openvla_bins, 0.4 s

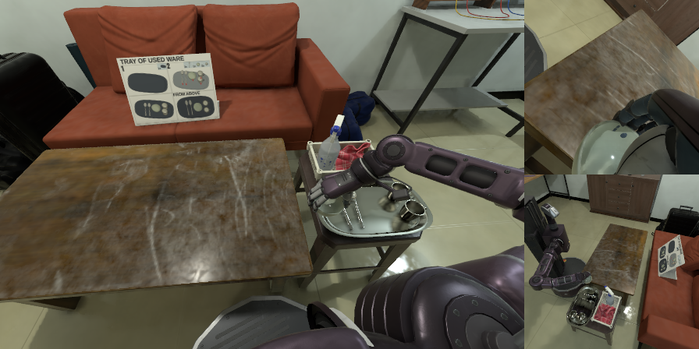R 175 84 517, -1 65 76, -100 7 -7, 73, tips 13 -7 104, 18 77 105, 3 80 105, -11 82 102, -24 78 91. Base. Head -24 49. Camera 571, 0 -66 -75

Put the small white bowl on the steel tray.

212 108 147 127 172 180 184 127 128 128 128 128 128 128 128 128 129 127 127 128 128 128 128 128 128 128 128
